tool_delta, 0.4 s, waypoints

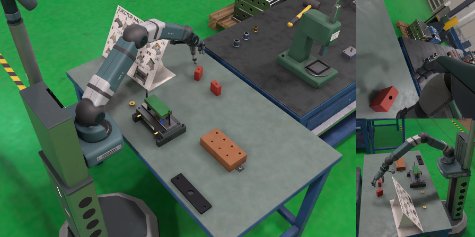R 97 1269 1652, 18 98 -8, 41 0 91, 72, tips 15 3 124, 24 90 125, 7 90 125. Base. Camera 1411, 0 72 69, 100 1 0

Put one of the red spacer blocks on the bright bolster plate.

R516499589499499499499t500500500i500500500m500500500 B500500500
